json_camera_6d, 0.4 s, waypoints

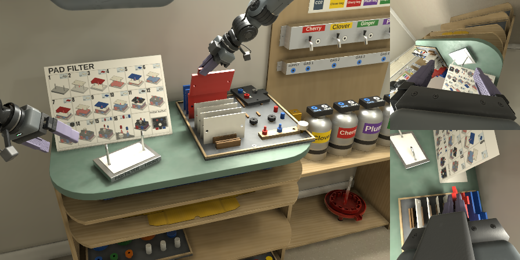R 30 -211 1306, -63 56 54, -26 -80 54, 8. L -340 28 923, 50 38 78, -86 25 44, 94. Base. Camera 735, -1 -86 -51
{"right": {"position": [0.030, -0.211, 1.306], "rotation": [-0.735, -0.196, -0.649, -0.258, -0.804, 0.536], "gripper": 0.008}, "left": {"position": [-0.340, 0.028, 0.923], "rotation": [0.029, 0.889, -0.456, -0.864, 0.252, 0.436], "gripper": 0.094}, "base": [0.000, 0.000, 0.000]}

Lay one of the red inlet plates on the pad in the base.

{"right": {"position": [-0.059, -0.123, 1.227], "rotation": [-0.565, 0.054, -0.823, -0.224, -0.971, 0.090], "gripper": 0.000}, "left": {"position": [-0.340, 0.028, 0.923], "rotation": [0.029, 0.889, -0.456, -0.864, 0.252, 0.435], "gripper": 0.094}, "base": [0.000, 0.000, 0.000]}
